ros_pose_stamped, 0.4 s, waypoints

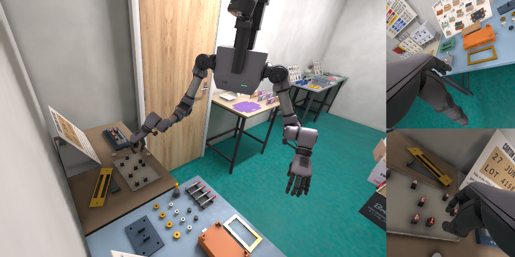R 497 -436 83, 0 0 -100, 73 -68 0, 10, tips 15 29 124, 22 64 125, 5 43 74, -11 40 66, -27 37 59. L 487 386 198, 0 0 -100, -100 0 0, 96, tips 15 12 123, 26 -105 124, 5 -106 125, -16 -106 122, -40 -102 103. Base. Camera 1214 162 795, -81 -29 -51, -38 92 8
right_pose: {position: {x: 0.4972, y: -0.4361, z: 0.0826}, orientation: {x: 0.918, y: 0.398, z: 0.000, w: 0.002}}
right_gripper: {position: 0.0098}
right_thumb: {thumb_x: 0.0152, thumb_y: 0.0290, thumb_z: 0.1241}
right_index: {index_x: 0.0220, index_y: 0.0645, index_z: 0.1252}
right_middle: {middle_x: 0.0050, middle_y: 0.0431, middle_z: 0.0737}
right_ring: {ring_x: -0.0113, ring_y: 0.0401, ring_z: 0.0656}
right_little: {little_x: -0.0270, little_y: 0.0374, little_z: 0.0595}
left_pose: {position: {x: 0.4869, y: 0.3861, z: 0.1982}, orientation: {x: -0.707, y: 0.707, z: 0.000, w: 0.001}}
left_gripper: {position: 0.0960}
left_thumb: {thumb_x: 0.0150, thumb_y: 0.0120, thumb_z: 0.1231}
left_index: {index_x: 0.0259, index_y: -0.1054, index_z: 0.1244}
left_middle: {middle_x: 0.0050, middle_y: -0.1062, middle_z: 0.1253}
left_ring: {ring_x: -0.0161, ring_y: -0.1063, ring_z: 0.1217}
left_little: {little_x: -0.0397, little_y: -0.1020, little_z: 0.1032}
base: {forward: 0.0000, left: 0.0000, turn_left: 0.000}

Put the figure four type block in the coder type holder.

right_pose: {position: {x: 0.5225, y: -0.3856, z: 0.0550}, orientation: {x: 0.916, y: 0.401, z: 0.000, w: 0.002}}
right_thumb: {thumb_x: 0.0151, thumb_y: 0.0297, thumb_z: 0.1241}
right_index: {index_x: 0.0217, index_y: 0.0642, index_z: 0.1253}
right_middle: {middle_x: 0.0050, middle_y: 0.0433, middle_z: 0.0730}
right_ring: {ring_x: -0.0115, ring_y: 0.0403, ring_z: 0.0655}
right_little: {little_x: -0.0271, little_y: 0.0373, little_z: 0.0592}
left_pose: {position: {x: 0.4868, y: 0.3860, z: 0.1984}, orientation: {x: -0.707, y: 0.707, z: -0.001, w: 0.000}}
base: {forward: -0.0001, left: 0.0001, turn_left: 0.000}
